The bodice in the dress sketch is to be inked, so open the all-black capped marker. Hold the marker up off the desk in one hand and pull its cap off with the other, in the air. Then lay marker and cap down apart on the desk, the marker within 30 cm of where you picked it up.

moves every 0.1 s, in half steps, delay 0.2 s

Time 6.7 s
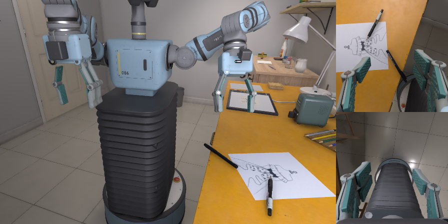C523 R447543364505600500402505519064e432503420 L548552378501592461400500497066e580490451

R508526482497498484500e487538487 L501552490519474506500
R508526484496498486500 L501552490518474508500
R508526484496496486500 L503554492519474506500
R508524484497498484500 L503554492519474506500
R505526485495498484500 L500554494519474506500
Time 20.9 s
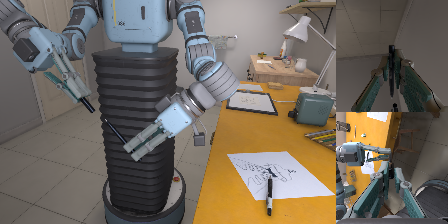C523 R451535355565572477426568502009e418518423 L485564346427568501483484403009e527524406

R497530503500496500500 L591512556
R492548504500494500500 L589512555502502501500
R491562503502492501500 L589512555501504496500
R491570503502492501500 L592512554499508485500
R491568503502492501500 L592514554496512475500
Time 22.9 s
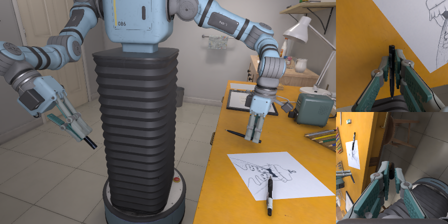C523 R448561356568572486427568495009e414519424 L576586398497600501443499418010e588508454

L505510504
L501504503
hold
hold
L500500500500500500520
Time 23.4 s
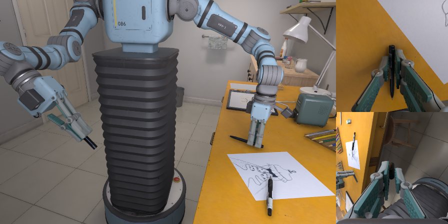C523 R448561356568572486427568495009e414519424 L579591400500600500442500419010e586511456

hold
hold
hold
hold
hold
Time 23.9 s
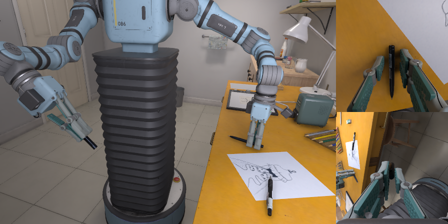C523 R448561356568572486427568495009e414519424 L579591400500600500442500419030e586512456

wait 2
L494484494501498503500
L485464489505498504500
L472446482506496506500
L457436477507494511500
L435440474505492516500
L415450472503490522500
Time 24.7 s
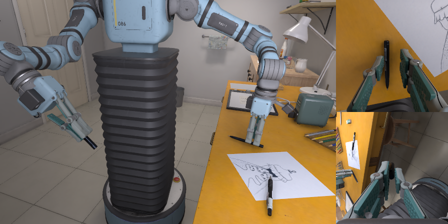C523 R448561356568572486426568495009e414519424 L576584398498600502443500418030e587509453

L401468467500488525500
L394482463499486527500
R500500500501500498500 L393490460497486527500
L392490458497488527500
L396490457500488525500
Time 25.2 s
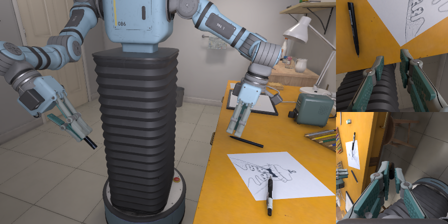C523 R448561356567572486426568495009e414519424 L557573391481598503451494413030e580519446

L395488455500488525500
L395486455503488524500
L398484453505488523500
L400484452505488523500
L403486451503488522500
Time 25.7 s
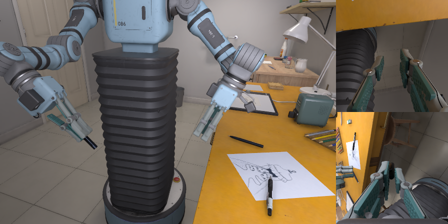C523 R448561356568572486427568495009e414519424 L526570378458591500465484408030e561534435

L400486452503486522500
L399484454502486520500
L398482458502486520500
L398482460502486520500
L398482464503486518500
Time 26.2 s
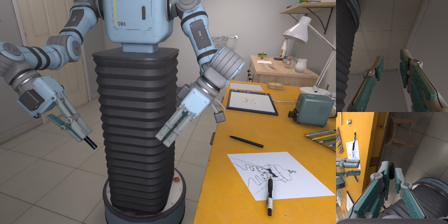C523 R448561356568572486427568495009e414519424 L499566365441581500479484404030e540538422

L400480471503488518500
L413482477503490516500
L432486484504492512500
L454490491502494507500
L470494494501496504500
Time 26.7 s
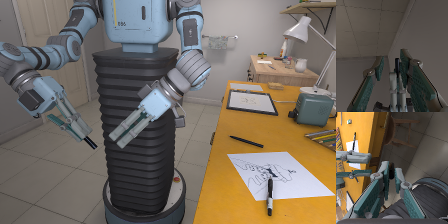C523 R448561356568572486427568495009e414519424 L472561356429570496491486401030e521536416

L486496497
hold
hold
hold
L492510499
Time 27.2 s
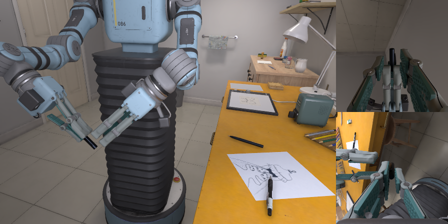C523 R448561356568572486427568495009e414519424 L465560355426568496494487401030e516535415

L484520499
L477524499
L473524499
L477520501
L485514499
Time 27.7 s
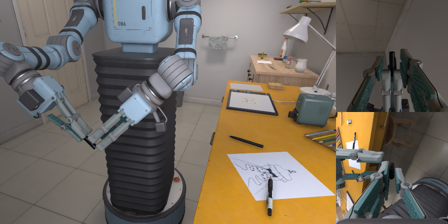C523 R448561356568572486427568495009e414519424 L462563355426567496494487401030e514535415

L494506500
hold
hold
L500500500500498500470
hold
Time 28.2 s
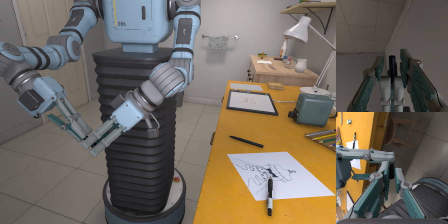C523 R448561356568572486427568495009e414519424 L458567355426568495494487401030e512535416

hold
hold
hold
hold
hold
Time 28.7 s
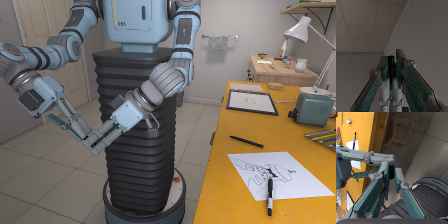C523 R448561356568572486427568495009e414519424 L458567354426568495495487401014e511535416

hold
R498500499500500500520
hold
hold
hold
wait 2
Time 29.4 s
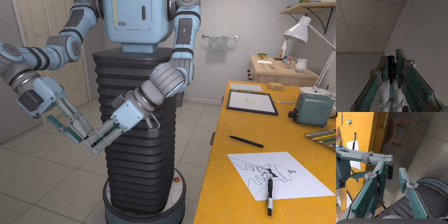C523 R448561356568572486427568495030e414519424 L458567354426567495495487401014e512535416

hold
hold
R492490504 L518514497501500498500
R481480506500500500540 L540530494501498496500
R466474512502500501540 L565536494508488488500
R456472517502500501540 L589534494513478479500
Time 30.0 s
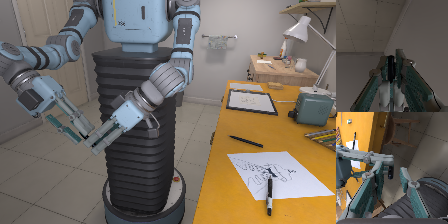C523 R447560356568572486427568495030e414520424 L459568354427568495495487401014e512535416

R448476523500498500535 L600522497515476473500
R448482525 L603512501515476473500
R454488523 L602506502517476474500
R462494519 L607504502520474473500
R473498512 L607502502518476472500
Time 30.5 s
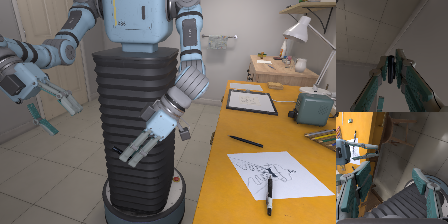C523 R436554361568572486427568495075e407523427 L482575353440580491510497401014e523537417

R484498509 L605500501518476472500
L604502503517476474500
R497500501 L604502503517474474500
L607502502518474472500
L605504501518476472500
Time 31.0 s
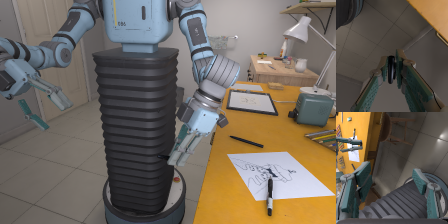C523 R429553364568572486427568495075e403525429 L510575354462592494533508406014e535534416

L602520502516476472500
L594534502516476472500
L573544501513478475500
L552548502511482480500
L532542500504490487500
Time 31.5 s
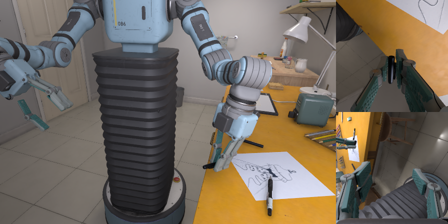C523 R429553364568572487427568495075e402524429 L537580354485599504555511417014e541527412

L517532499501496492500
L509522499
L507512498
L503504499
hold
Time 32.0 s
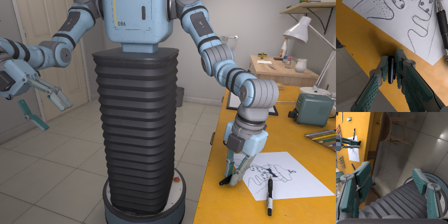C523 R429553364568572487427568495075e402524429 L546590355494599508563510423014e540524409

hold
L499500502500500500517
hold
hold
hold
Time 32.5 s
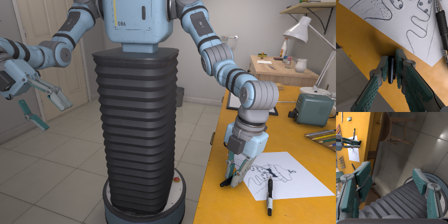C523 R429553364568572487427568495075e402524429 L546590354494600508563509423014e540524409

hold
hold
L500492500
L500480500
L500468500494500500540
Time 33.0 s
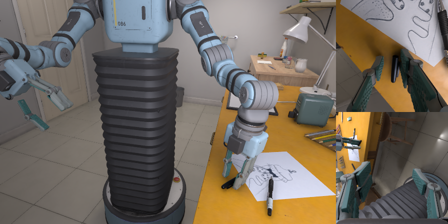C523 R429553364568572487427568495075e402524429 L546590355494600508563509423031e540524409

L499458502486500497540
L499454510478500495540
L499448516473500493537
L495448522472500495500
L493450527472500495500
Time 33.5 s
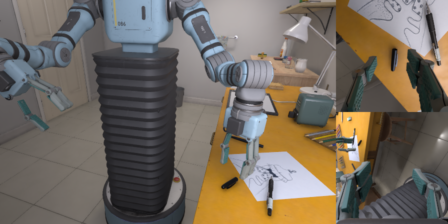C523 R429553364568572487427568495075e402524429 L546580355498600494564497423065e545530416

L493458527474500496500
L495468522482500498500
L496482513490502499500
R500500500 L498494506
L499500502
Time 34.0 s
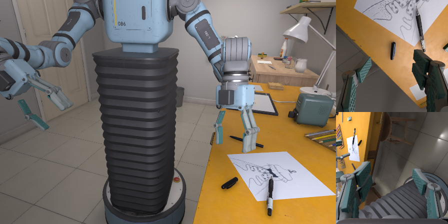C523 R429553364568572487427568495075e402524429 L544568362503596471563476426075e556536431

hold
hold
hold
hold
hold
